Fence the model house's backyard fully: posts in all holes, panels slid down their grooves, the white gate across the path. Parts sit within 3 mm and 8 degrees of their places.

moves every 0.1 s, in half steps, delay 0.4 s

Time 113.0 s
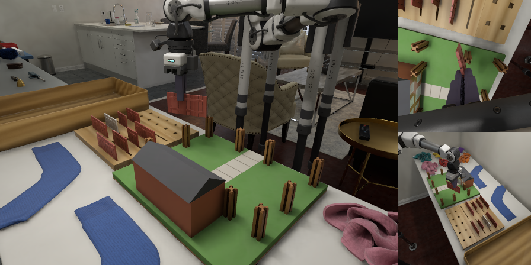C526 R490558422500600500530500596003e577494414

R574504434498462500500
R572506434498462498500
R572504432500462498500
R574504432500462500500
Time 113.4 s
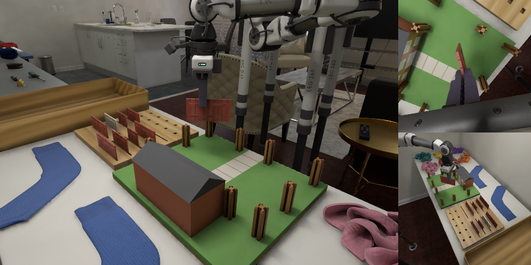C526 R505558408500600500502500600003e593495418

R574506432500464500500
R572506432500464500500
R572506432500462500500
R574506432498462500500
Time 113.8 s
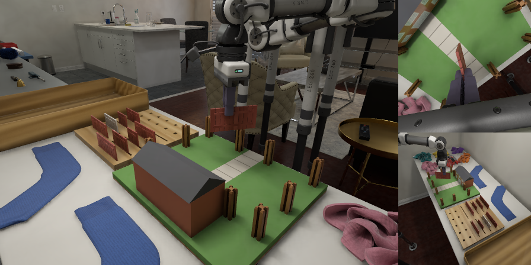C526 R520559394501600500475500597003e604495423

R574506432498464500500
R574506434500470500500
R570510435500476498500
R558514446500484498500
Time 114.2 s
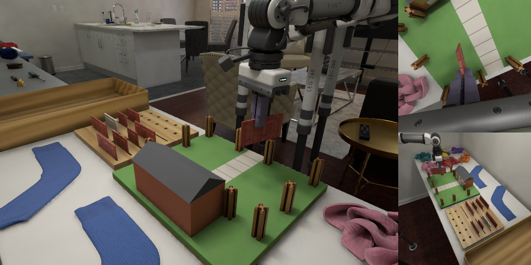C526 R536560380500600501450500587003e611497428

R545520461500492500500
R527522477
R511520489
hold
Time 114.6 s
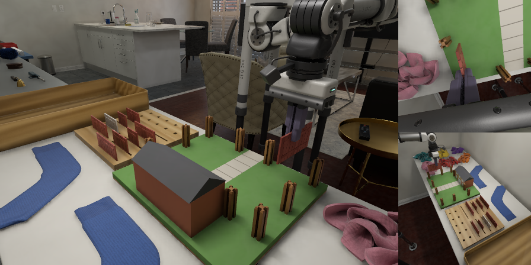C526 R551562366500600501433500574003e615498430

hold
R500500500
hold
hold
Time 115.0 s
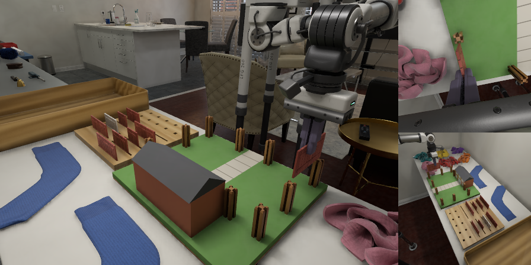C526 R556566362500600501432500573003e616501429

R498502498500498500500
R498506498
R498510498
R500510500
R500510500
R500510500
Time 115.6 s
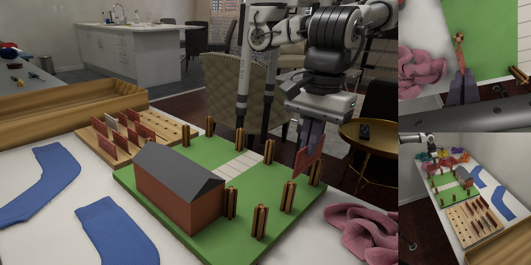C526 R556566362500600501431500573003e615502429

R500510500
R500510500
hold
hold
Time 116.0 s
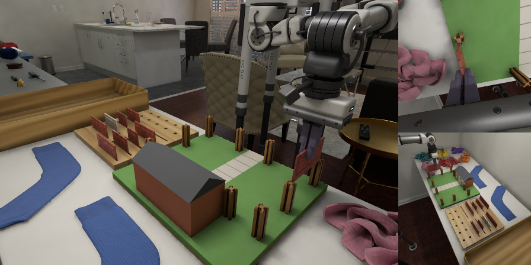C526 R556568362500600501431500573003e615503429

hold
R500514500
R500530500
R500544500
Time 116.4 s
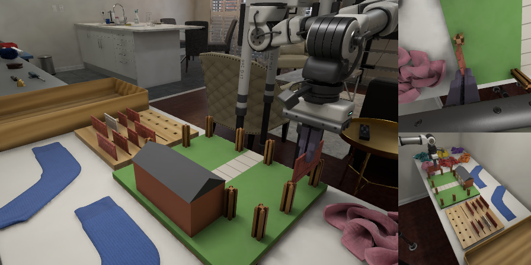C526 R556570362500600501431500573003e615504429

R500548500
R500550500
R500546500
R500534500
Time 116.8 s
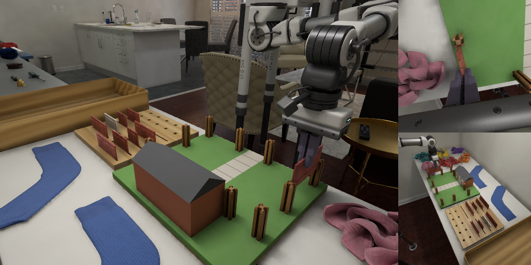C526 R556574362500600501431500573003e615505428

R500524500
hold
hold
R500504500500500500517
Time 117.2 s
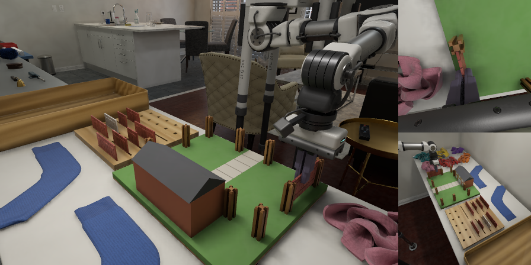C526 R556584362500600501431500573003e615510427

hold
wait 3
R500500500
R500496500
R500482500
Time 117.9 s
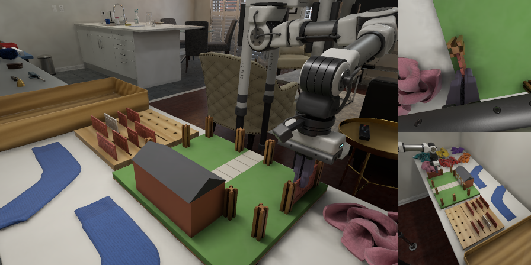C526 R556586362500600500431500573003e615511427

R500466500
R491452505
R479450512500502500500
R451460527500508500500
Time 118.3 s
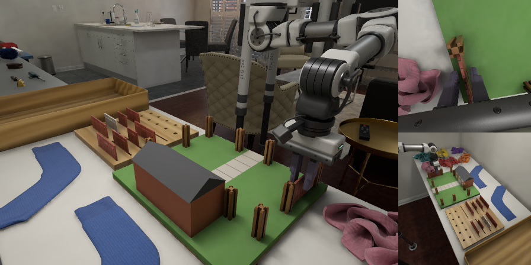C526 R556586362500600501431500573020e615511427

R423474540500516500500
R410488548500526500500
R410496548500534500500
R412500546500536500500
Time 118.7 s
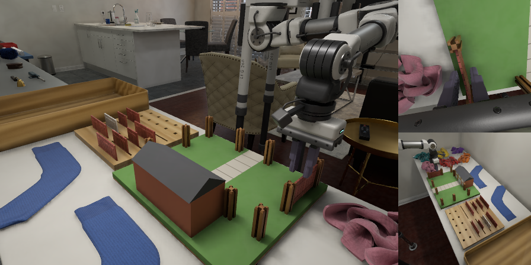C526 R554577363500600500432500573020e615507428

R414500547500538500500
R414500547500538500500
R414498545500538500500
R414498545500538500500
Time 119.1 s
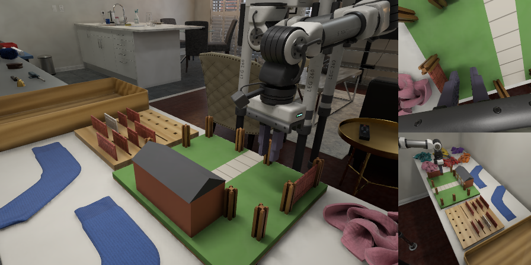C526 R537574372501600500445500584020e609504424

R414500545500538500500
R414500547502538502500
R414500547502538502500e440512477
R414500545500538500500e434512478
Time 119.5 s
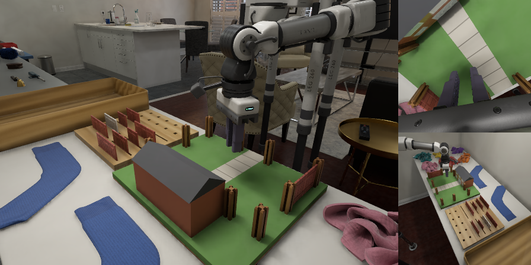C526 R519574381501600500470501595020e599504419

R414500545500540500500
R414500545500540500500
R416498545500538500500
R416500545500538500500
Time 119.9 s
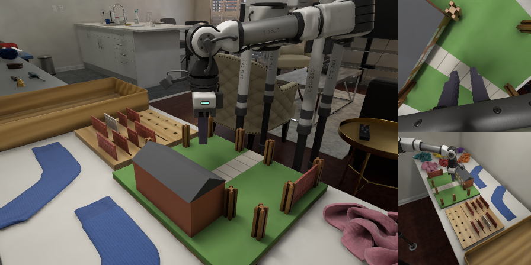C526 R501574390500600500497500600020e587505414

R414500545500538502500
R414500545500538502500
R414498545500538500500
R414500545500538500500
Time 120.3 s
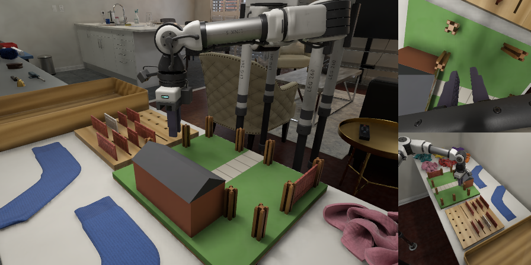C526 R483573400501600500525500597020e571506410

R414502547500536500500
R414506547500532502500
R414512545500528502500
R429522536500518500500
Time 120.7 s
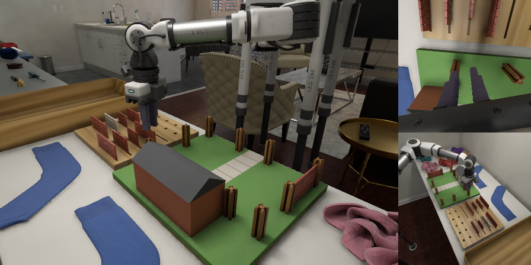C526 R465573409501600500551500586020e554508410

R449530526500508500500
R472528515
R489522505500502502500
R498512500
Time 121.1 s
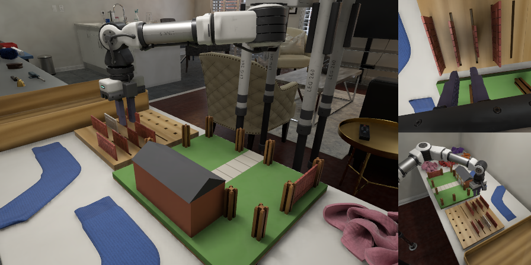C526 R447575418500600500570500572020e536510413

hold
hold
hold
R502512500
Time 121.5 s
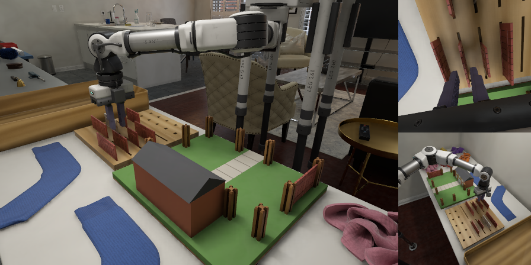C526 R439580422501600500573500569020e529513415

R502526500
R500536500
R500538500
R500532500
R500522500
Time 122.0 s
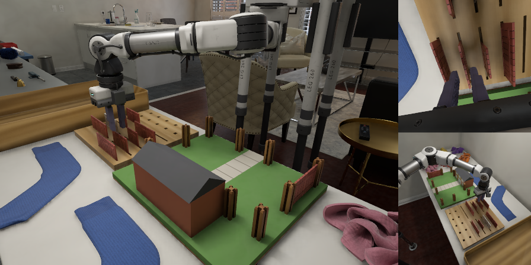C526 R440581422500600500573500568020e529514415

hold
hold
hold
R500500500500500500480
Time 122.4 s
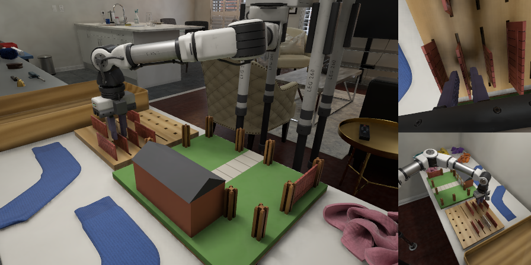C526 R440589422500600500573500568020e528517415

hold
hold
hold
hold
hold
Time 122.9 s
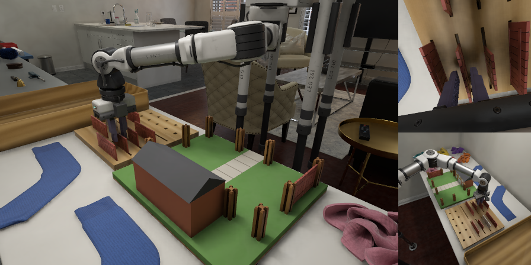C526 R440590422500600500573500568020e528518415

R500492500
R500476500
R502452498500498500500
R507426495
R520412482498492500500
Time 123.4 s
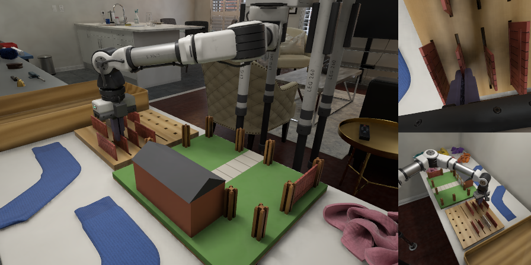C526 R440590422500600500573500568003e528518415

R540412468500484500500
R555424456500474498500
R564438447500468498500
R569452445500464500500
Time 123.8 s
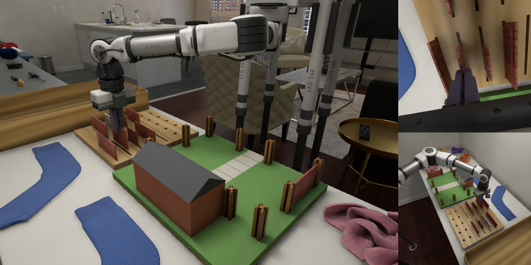C526 R440583422500600500572500569003e530513414

R573464442500462500500
R575472440500462500500
R575478438500462498500
R577482438500462498500
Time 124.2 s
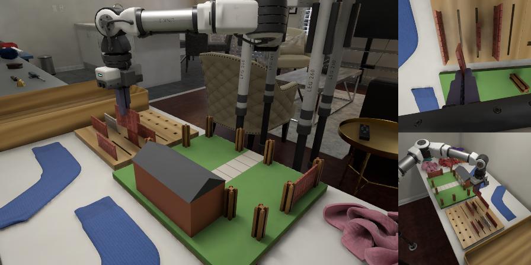C526 R450565414500600499560500580003e540504413

R577484438500462500500
R577488438500462500500
R577490438500462500500
R577492438500462500500
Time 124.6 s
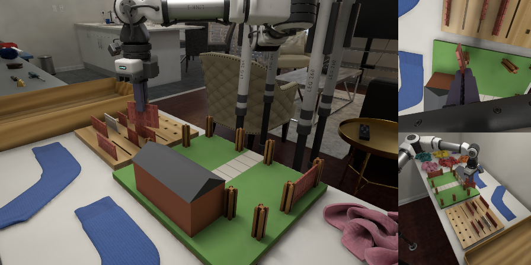C526 R466558401500600499536500593003e556500411

R577494438500464500500
R577496438500464500500
R578496436500462498500
R578496436500462498500
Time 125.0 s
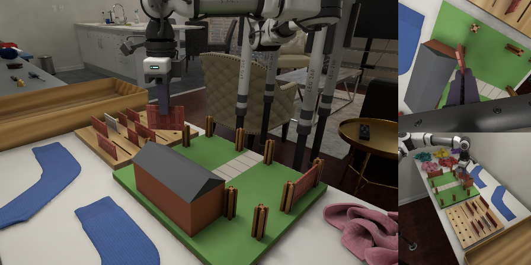C526 R482555389500600500509500600003e569498412

R577496438500462500500
R577498438500462500500
R578500436500462500500
R578502436498462500500
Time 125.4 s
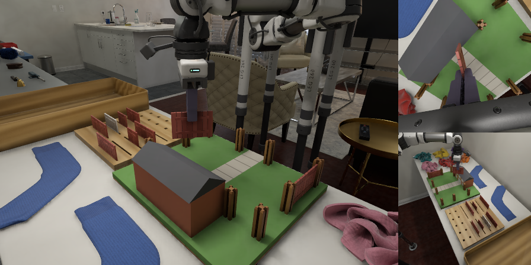C526 R499554376500600500482500598003e580497414

R578508436498464500500
R577516438500466500500
R573526442500472500500
R562536451500480498500
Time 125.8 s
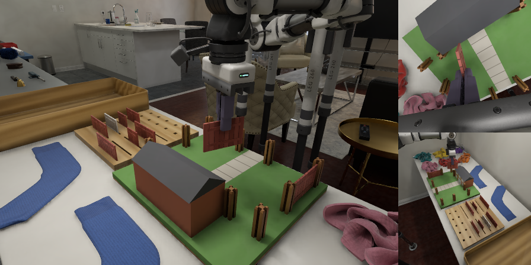C526 R515554363500600501456500590003e588497416

R544544465500488498500
R522542480
R509532491
R502518498
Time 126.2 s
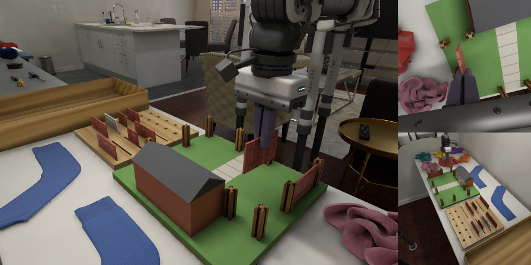C526 R531557350500600500435500576003e592500417

hold
hold
hold
R500502500500500502500
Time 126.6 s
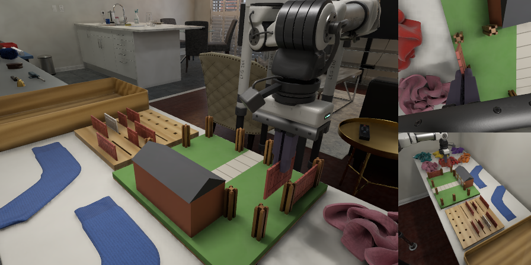C526 R538565345501600501431500573003e593504416

R500504500
R500508498
R498508500
R498510500
R500510500
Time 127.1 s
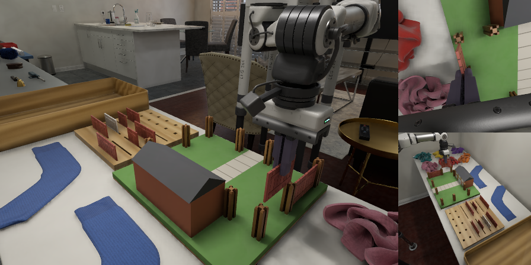C526 R538566345500600500431500573003e593505416

R500512500
R500512500
R500508500
hold
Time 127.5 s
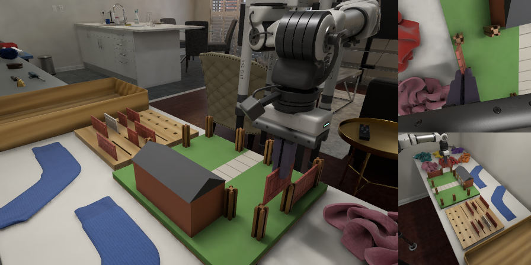C526 R538568345500600500431500573003e593506416

hold
R500514500
R500528500
R500544500
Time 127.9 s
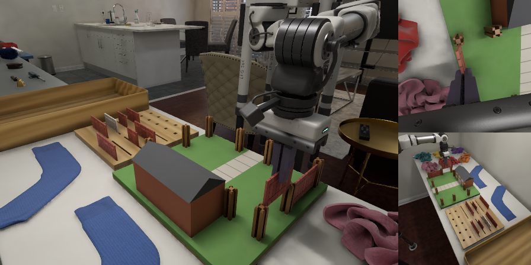C526 R538570345500600500431500573003e593507415

R500548500
R500550500
R500546500
R500536500
R500524500
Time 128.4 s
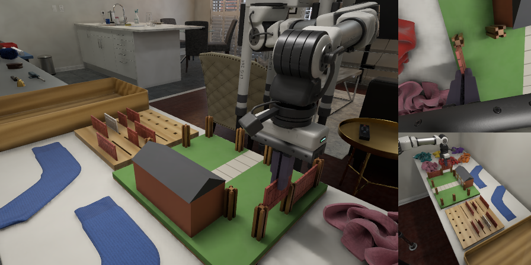C526 R538575345500600500431500573003e593509415

hold
hold
hold
R500502500500500500517
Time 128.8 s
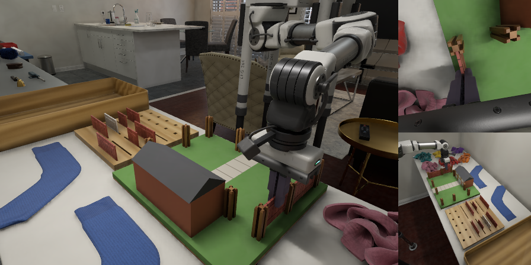C526 R538584345500600501431500573003e593514414

hold
hold
hold
hold
hold
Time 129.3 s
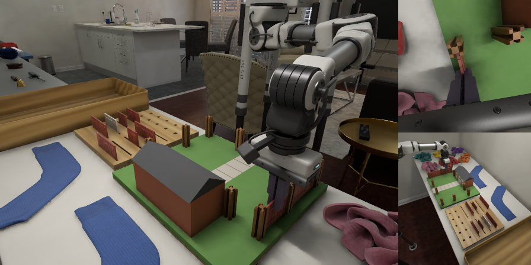C526 R538586345500600500431500573003e593515414

R500490500
R500476500
R498458504
R491442509
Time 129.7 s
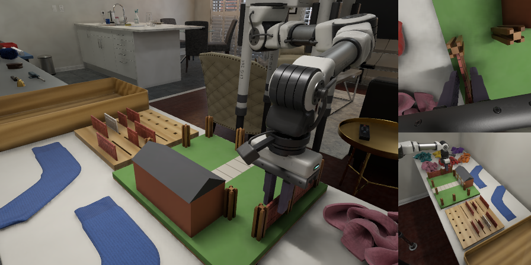C526 R538586345500600500431500573020e593515414

R473442527500506500500
R448456548500514500500e502478504
R432476565500524500500
R430490567500532500500
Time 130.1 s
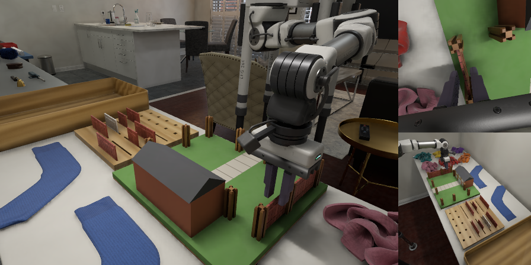C526 R537580345500600500431500573020e593512415

R432498565500536500500
R432502563500538500500
R434504563500538500500
R436504563500538500500
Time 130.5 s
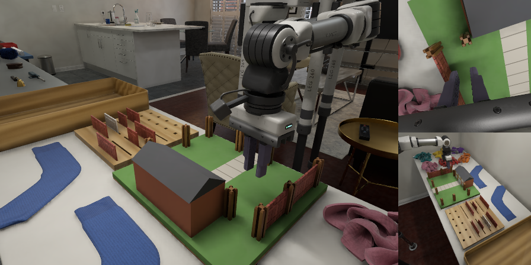C526 R527572356500600500441500581020e594507416

R436504563502538500500
R434504563502536500500
R434504563500536500500
R435504561500538500500
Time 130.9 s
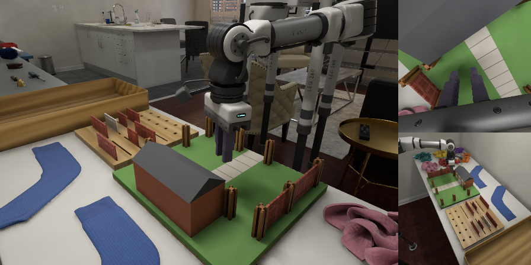C526 R513572369500600499465501594020e590506414

R435504561500538500500
R434504563500538500500
R434504563500538500500
R434504563502538500500
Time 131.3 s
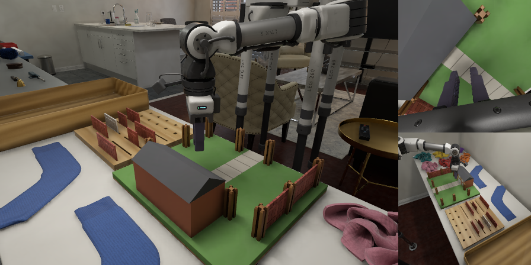C526 R499573382501600499491501600020e584506413

R435504561502538500500
R437504561500538500500
R437504561500536502500
R434504563500536502500
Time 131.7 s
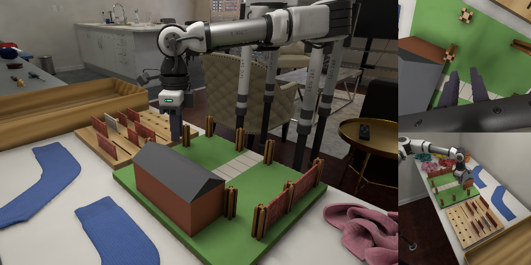C526 R485574394501600499519500598020e574506411

R434504563500538500500
R434504563500538500500
R434506563500534500500
R432506565500530500500
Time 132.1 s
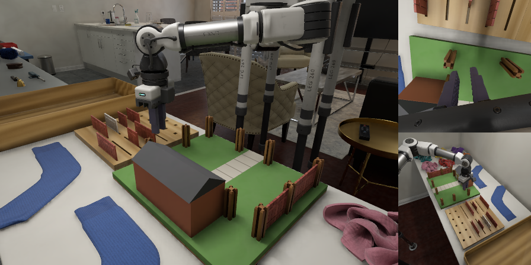C526 R471575407500600500544500590020e562507409

R439510559500524500500
R450516549500514500500
R466520532500506500500
R482520516
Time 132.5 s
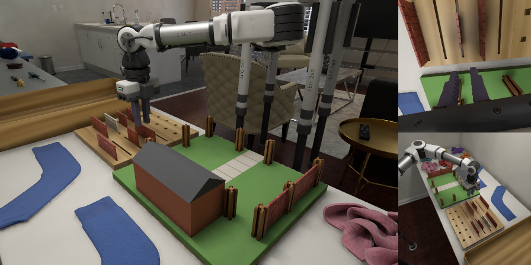C526 R457576420501600499566500575020e548509410

R493516505
hold
hold
R500500500
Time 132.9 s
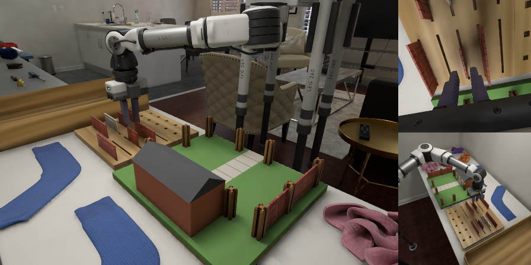C526 R448579429501600499573500568020e536511413

hold
R500506500
R500518500
R500530500
R500538500500500502500
R500536498
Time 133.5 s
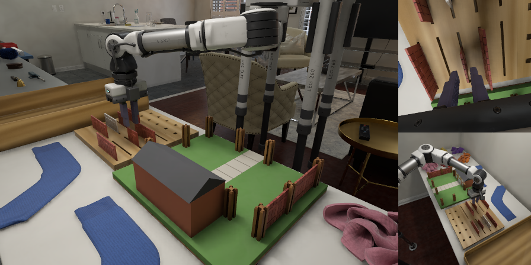C526 R447581430501600499573500569020e535512413

R500528500
R500514500
R500506500
hold
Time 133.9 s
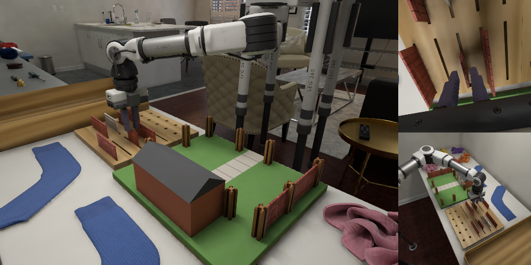C526 R447585430501600499573500569020e535514413

hold
R500500500500500500480
hold
hold
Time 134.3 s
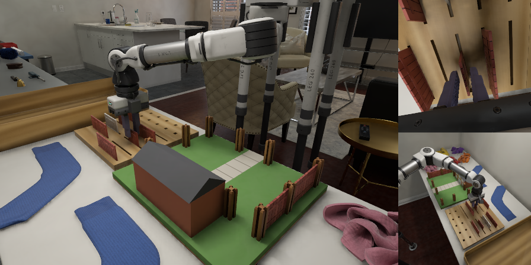C526 R448590430500600499573501569020e535516412

hold
hold
hold
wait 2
R500490500
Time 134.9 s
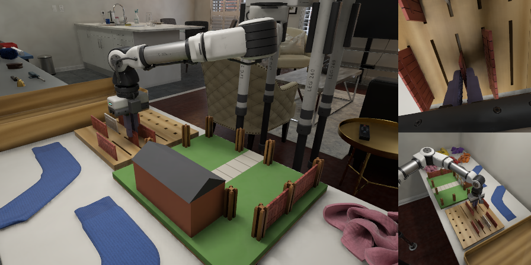C526 R448590430500600499573501569004e535516412

R500476500
R502454496e508484499
R507430491
R521418476
R537418458
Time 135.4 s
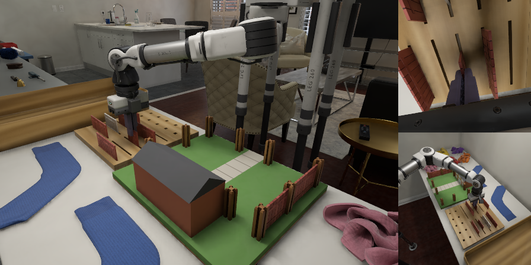C526 R448589430500600499573501569003e535516412

R551432439
R560448428
R565462421500500498500
R568470419
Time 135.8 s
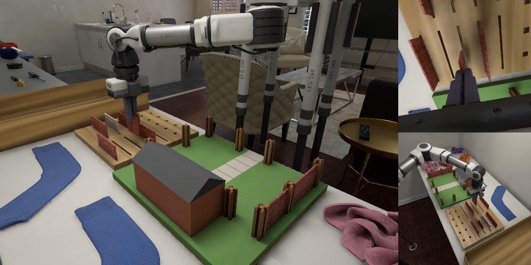C526 R450575426500600499573501569003e538510412

R570476417
R570480417
R570484417
R570488417
